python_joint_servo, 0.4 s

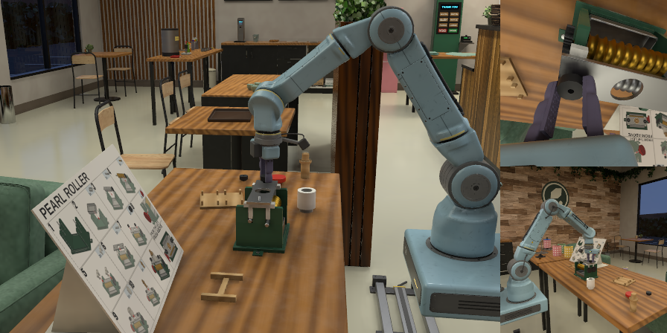R joints -2 25 -4 104 -14 60 -47, 544 -10 143, 0 0 -100, -46 89 0, 27. Torso joints 496. Base. Camera 399 1298 547, 14 -95 -27, -99 -14 0
arm.servo_j([-0.034, 0.440, -0.072, 1.810, -0.244, 1.041, -0.812])
arm.gripper.move(0.027)
torso.move(0.496)
base.move(0.000, 0.000, 0.000)

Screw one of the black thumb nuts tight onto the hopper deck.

arm.servo_j([-0.217, 0.488, -0.328, 1.761, -0.106, 1.081, -0.050])
arm.gripper.move(0.000)
